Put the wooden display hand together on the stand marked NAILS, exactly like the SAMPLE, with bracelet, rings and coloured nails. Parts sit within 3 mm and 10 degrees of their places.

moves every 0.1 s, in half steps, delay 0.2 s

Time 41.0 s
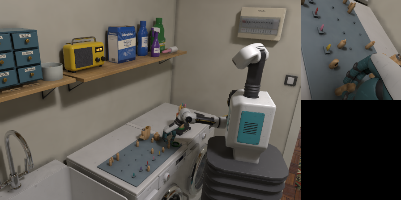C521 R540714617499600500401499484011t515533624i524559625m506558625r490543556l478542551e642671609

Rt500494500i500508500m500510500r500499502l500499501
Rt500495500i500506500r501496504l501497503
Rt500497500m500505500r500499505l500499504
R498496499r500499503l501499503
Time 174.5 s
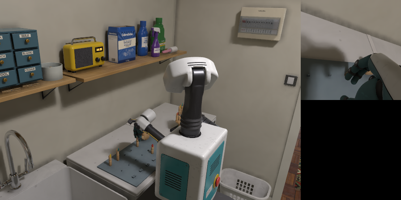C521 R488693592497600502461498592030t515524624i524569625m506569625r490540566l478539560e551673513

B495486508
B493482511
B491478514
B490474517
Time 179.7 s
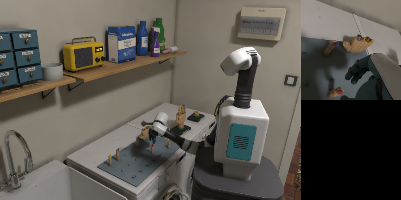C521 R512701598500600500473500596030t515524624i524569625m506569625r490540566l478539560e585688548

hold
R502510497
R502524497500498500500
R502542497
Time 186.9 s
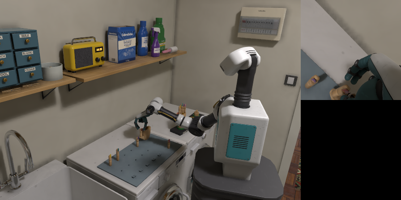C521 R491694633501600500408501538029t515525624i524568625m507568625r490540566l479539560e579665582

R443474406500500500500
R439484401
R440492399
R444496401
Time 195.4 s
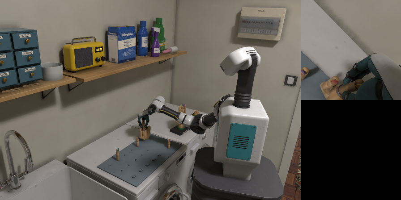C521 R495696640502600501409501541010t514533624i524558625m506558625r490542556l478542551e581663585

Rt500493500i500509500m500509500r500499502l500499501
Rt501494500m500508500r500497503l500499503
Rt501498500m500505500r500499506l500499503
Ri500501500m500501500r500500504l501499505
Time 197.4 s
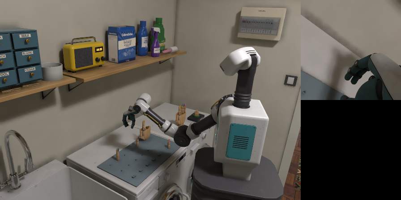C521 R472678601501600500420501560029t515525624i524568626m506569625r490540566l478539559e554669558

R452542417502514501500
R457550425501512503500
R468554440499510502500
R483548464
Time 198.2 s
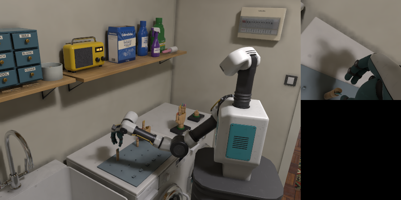C521 R457696577500600500429500571029t515525624i524568626m506569625r490540566l478539559e546670532

hold
hold
hold
R504510498500502500500
R505524496500504500500
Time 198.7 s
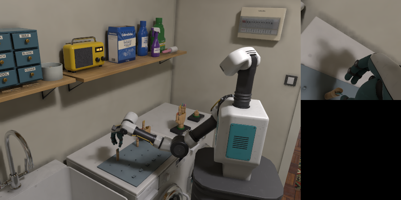C521 R457696577500600500429500571029t515525624i524568626m506569625r490540566l478539559e546670532

R503544495
R502556497502502501500
R502560497
R502554497t500505500i500494500m500495500
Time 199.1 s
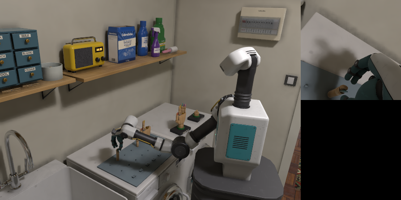C521 R458703577500600500430500572029t515525624i524568626m506569625r490540566l478539559e548672531

R501540498500500500500
R501528498t500505500i500494500m500495500
R501514498t500504500i500494500m500495500
Rt500504500i500494500m500495500
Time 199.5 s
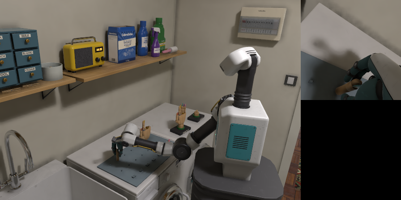C521 R458714577500600500431500572020t515529624i524563626m506564625r490540566l478539559e550673531

Rt500504500i500494500m500495500
Rt500502500i500493500m500495500
Rt500503499i499497499m500498499
Rt501509497i498496498m500497498r500500498l501500499
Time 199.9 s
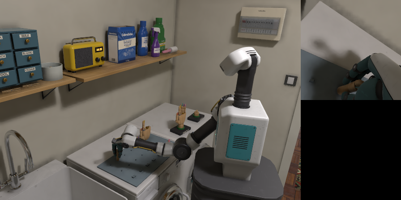C521 R458716577500600500431500572012t515532625i524557626m506559626r490540566l478539559e550674531

Rt501515495i498495497m500495497r500500497l501500497
Rt502515495i498493497r500500497
Rm499494497r500500497l501500497
R502490497r500500497
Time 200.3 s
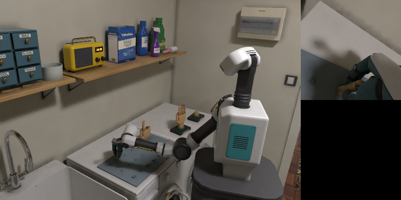C521 R458716577500600500431500572010t515533624i524557626m507559625r490540564l479539557e550674531

R502480497r500500497l500500498
R504458501i499492497r500500497l500500498
R507434507
R514416522t501513496r500501498l500501498
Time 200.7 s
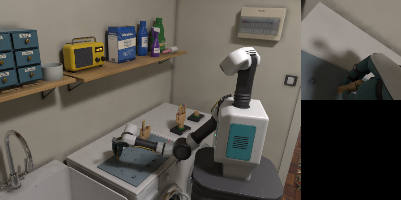C521 R458714577500600500431500572009t515534624i523557626m506559625r490540560l479539555e550674531

R525410538
R533414554
R541420564r499501498l500501499
R547428570500498500500
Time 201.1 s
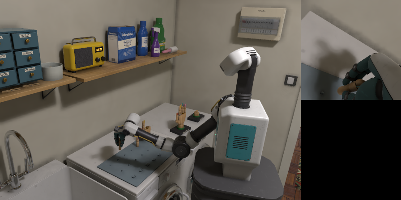C521 R462697583500600500431500572009t515534624i524556626m506559625r490541558l479540552e549673535

R549436574
R551442578r500502499l500501499
R551448578
R551452581
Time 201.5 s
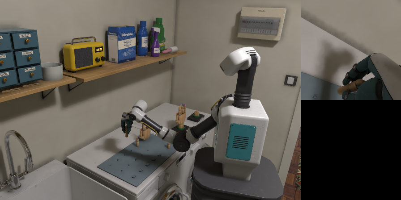C521 R471683599500600500430500572009t515534624i524556625m506559625r490541556l478541551e552672548

R555456583501498498500
R555460586
R557464587
R555470586
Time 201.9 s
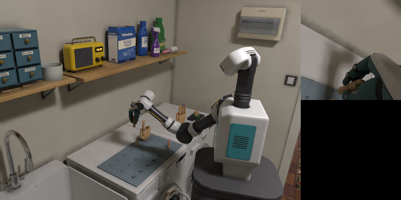C521 R482675616500600500430500571009t515534624i524556625m506559625r490543556l478542551e559668565

R557476587
R553494579
R545520569502498501500
R532552549
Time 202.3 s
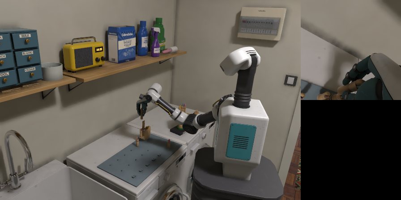C521 R495670637501600500429500571009t515534624i524556625m506559625r490543556l478542551e573660584

R515580520
R504584501
R501564496
R499534497
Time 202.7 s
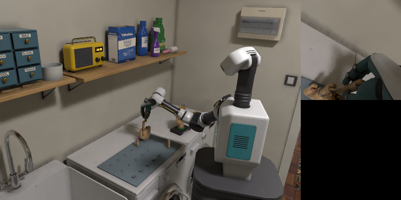C521 R499683644500600500429500570009t515534624i524556625m506559625r490543556l478542551e580661587

R502518497
hold
hold
hold
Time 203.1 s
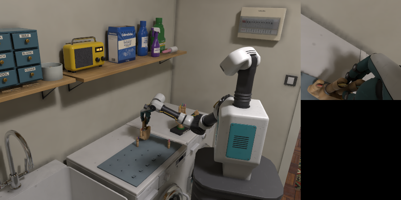C521 R499691644500600501429500570009t515534624i524556625m506559625r490543556l478542551e581664584

hold
R498500499499500497500
R497502498502500494500
R497504498502500494500
R499504497
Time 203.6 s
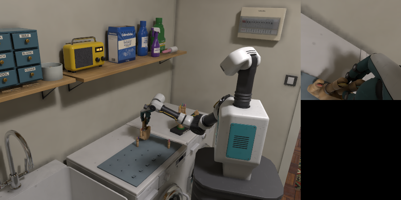C521 R499691644501600500429501570009t515534624i524556625m506559625r490543556l478542551e581664584

R499506497
R502508497
R502510497
R502508497
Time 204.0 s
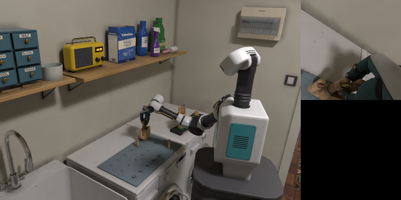C521 R498693644504600501429502570009t515534624i524556625m506559625r490543556l478542551e579665583

R502504497
hold
hold
R501496498t502509497i498494498m500495498
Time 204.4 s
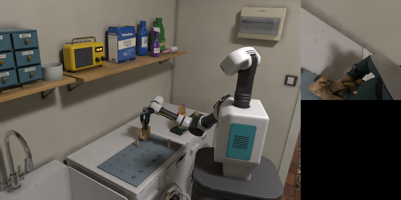C521 R498695644504600501429502570009t515534624i524556625m506559625r490543556l478542551e579665582

R501494498t501503499i499498499m500498499
Rt500499500i500501500m500501500
Rt500497500i500503500m500504500
Rt500496500i500505500m500505500
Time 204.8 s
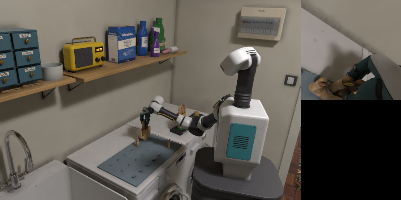C521 R498695644504600501429502570010t515533624i524557625m506559625r490543556l478542551e579665582

Rt500493500i500511500m500507500r500498504l500498504
Rt500496500i500508500r500499504l500499503
Rr500498507l501498505
Rl500500503
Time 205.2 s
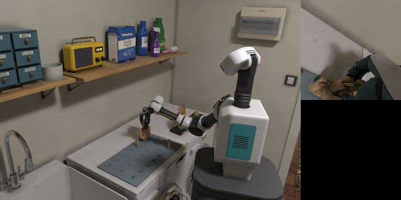C521 R498695644504600501429502570024t515527624i524565626m506566625r490542558l478541553e579665582

Rr500500503l500500503
Rm501500500r500500502l500500502
Rr500500502
Rl501500501
Rr500500501l501500501
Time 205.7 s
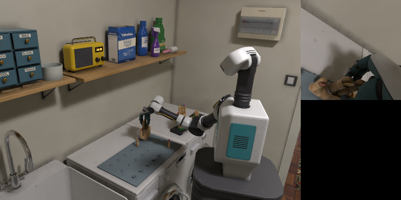C521 R498695644503600501429502570027t515526624i524567625m506568625r490541564l478540558e579665582

Rr500500501
R502494497l500499501
R502478497
R501458498
R501432498
R500414493t500499500i500501500m500501500
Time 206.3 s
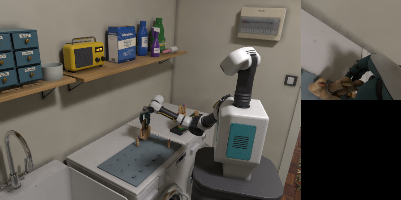C521 R498692644503600501429502570027t515526624i524567625m507568625r490540566l478539559e579665583

R490420476499494502500
R480442455499488502500i500501500
R472484438499484502500
R467516427499482502500
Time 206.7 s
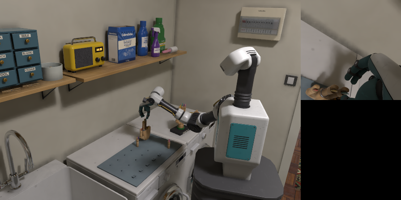C521 R497677641503600501427501568028t515525624i524568625m507568625r490540566l478539559e577661585

R467542424499480502500
R468554430498482503500
R474568442498486503500
R483572454499488502500
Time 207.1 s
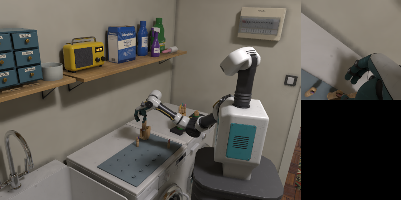C521 R490682627501600501419501558028t515525624i524569626m507569625r490540566l478539559e574666579

R492560473
R496542488
R499522497
hold
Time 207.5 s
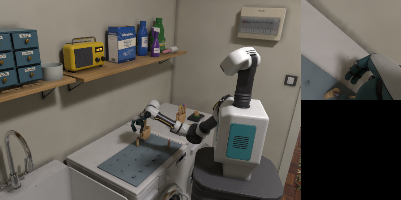C521 R486696619500600500415500552028t515525624i524569626m507569625r490540566l478539559e574673572

R502498497
hold
hold
hold
R502506497500504500500
